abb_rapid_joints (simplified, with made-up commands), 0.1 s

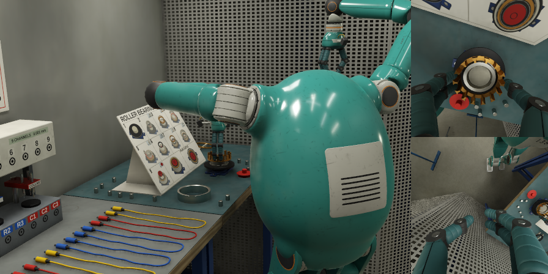R joints 1 135 36 106 138 -94 -49, 324 -297 365, 1 -1 -100, 6 100 -1, 19, tips 0 -19 145, 12 17 146, -12 17 146. L joints 91 48 -76 97 -91 84 39, 472 103 72, 1 0 -100, 87 -49 0, 82, tips 0 51 145, 12 -47 147, -12 -48 146. Torso joints 475. Base. Camera -1209 794 577, 91 -34 -24, -36 -93 -3
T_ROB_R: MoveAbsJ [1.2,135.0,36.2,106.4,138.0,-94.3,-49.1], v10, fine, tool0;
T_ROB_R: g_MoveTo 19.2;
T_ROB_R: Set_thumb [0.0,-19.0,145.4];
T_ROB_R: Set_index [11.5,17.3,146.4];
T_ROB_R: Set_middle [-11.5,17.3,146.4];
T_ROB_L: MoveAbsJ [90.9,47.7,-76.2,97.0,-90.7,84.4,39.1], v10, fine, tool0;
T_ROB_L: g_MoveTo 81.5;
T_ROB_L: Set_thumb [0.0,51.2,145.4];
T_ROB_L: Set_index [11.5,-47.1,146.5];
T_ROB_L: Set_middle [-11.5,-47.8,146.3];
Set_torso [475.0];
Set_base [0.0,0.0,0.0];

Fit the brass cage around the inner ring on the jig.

T_ROB_R: g_MoveTo 19.3;
T_ROB_R: Set_thumb [0.0,-18.7,144.9];
T_ROB_R: Set_index [11.5,17.7,147.2];
T_ROB_R: Set_middle [-11.5,17.7,147.2];
T_ROB_L: MoveAbsJ [90.4,47.5,-76.5,96.8,-91.2,83.9,39.1], v30, fine, tool0;
T_ROB_L: g_MoveTo 66.6;
T_ROB_L: Set_thumb [0.0,40.1,145.4];
T_ROB_L: Set_index [11.5,-37.5,146.3];
T_ROB_L: Set_middle [-11.5,-40.0,146.2];
